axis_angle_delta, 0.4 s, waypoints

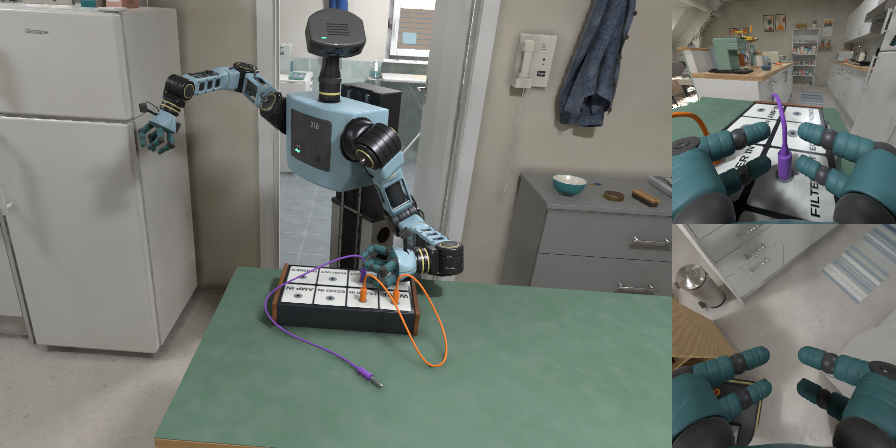R 449 -373 1069, 54 8 -84, 14 -99 0, 24, tips 19 -20 109, 19 20 109, -19 20 109, -19 -20 109. L 243 384 957, 86 -50 -10, -50 -86 0, 23, tips 19 19 109, 19 -19 109, -19 -20 109, -19 19 109. Base. Camera 943 1149 1534, -58 -71 -41, -79 62 5

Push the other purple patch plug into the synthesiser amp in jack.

right position: 0.0 0.0 0.0; gripper: 2.4; thumb: 0.0 0.0 0.0; index: 0.0 0.0 0.0; middle: 0.0 0.0 0.0; ring: 0.0 0.0 0.0
left position: -5.8 3.4 1.7; gripper: 2.2; thumb: 0.0 0.0 -0.1; index: 0.0 -0.1 0.0; middle: 0.0 0.0 0.0; ring: 0.0 0.0 0.0
